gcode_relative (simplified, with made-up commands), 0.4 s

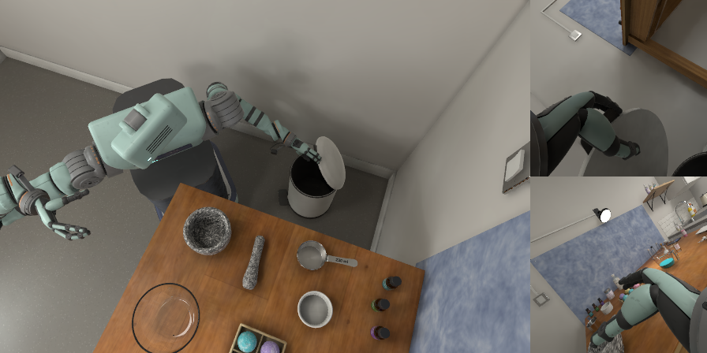R 401 -187 1113, 21 97 -8, 98 -20 8, 81, tips 13 -10 103, 18 89 104, 3 90 105. L 272 533 535, 58 44 -69, -63 -29 -72, 56, tips 13 -5 104, 18 -73 106, 4 -74 105. Camera 807 113 1873, -38 14 -92, 41 91 -3

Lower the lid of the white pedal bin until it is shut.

T1 G91 G1 X-0.2 Y-0.1 Z0.0
T2 G91 G1 X-18.8 Y-46.6 Z-67.3 A-1.6 B-3.7 C2.2 S55.4
T2 M100 (index) -1.2 -0.5 -0.9
